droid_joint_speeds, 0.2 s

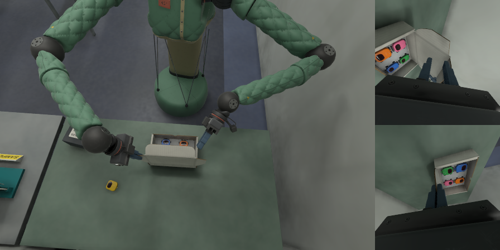R joints 83 25 -81 79 101 -75 -47, 903 32 160, -6 46 -89, -99 -13 0, 2. L joints 66 67 -73 122 30 -38 -21, 809 270 186, 84 -37 -41, 46 7 88, 28. Torso joints 583. Base. Camera 1051 251 922, -40 -6 -92, -21 98 2

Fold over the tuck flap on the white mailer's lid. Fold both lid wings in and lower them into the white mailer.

[0.00, 0.00, 0.00, 0.00, 0.00, 0.00, 0.00, 1.00, 0.59, -0.01, -0.32, -0.36, 1.81, -0.13, -0.99, 0.74, 0.000, 0.000, 0.000, 0.00]
